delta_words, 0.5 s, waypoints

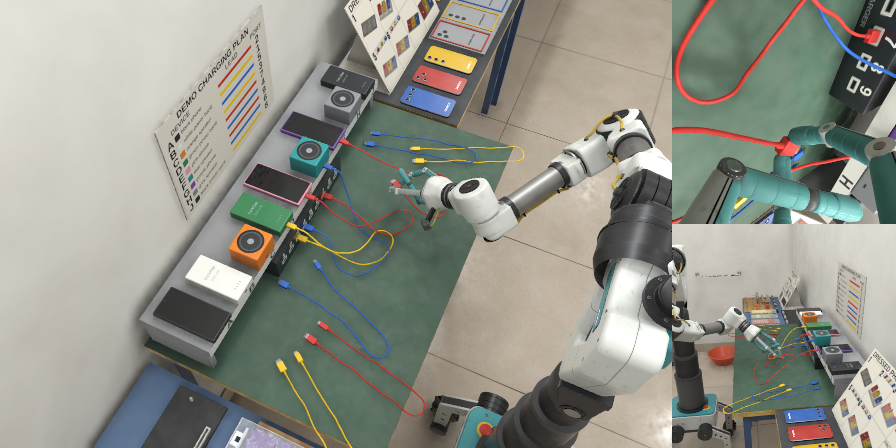R 146 1313 980, -49 64 59, -41 -77 49, 40, tips 0 53 154, 12 4 200, -12 5 201. Base. Camera 1385, -1 83 55, 100 1 0

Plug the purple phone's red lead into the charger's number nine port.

R left 50 up 20 away 20 ccw 23 close 14t500500500i484497495m516497495 B500500500
